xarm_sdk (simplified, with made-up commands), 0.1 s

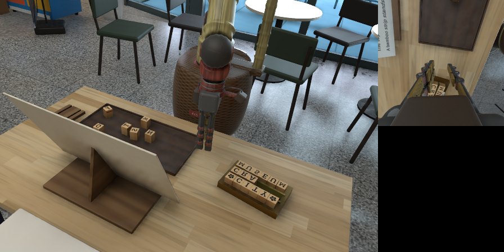R 580 188 105, 0 1 -100, -98 -18 0, 37. Base. Camera 1265 405 668, -75 -30 -59, -42 90 7
arm.set_servo_cartesian([579.7, 188.4, 105.1, -179.8, 0.7, -79.7])
arm.set_gripper_position(240)
base.move(0.0, 0.0, 0.0)

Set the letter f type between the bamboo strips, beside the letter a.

arm.set_servo_cartesian([568.8, 120.2, 108.4, -180.1, 0.2, -70.7])
base.move(0.0, 0.1, 0.0)
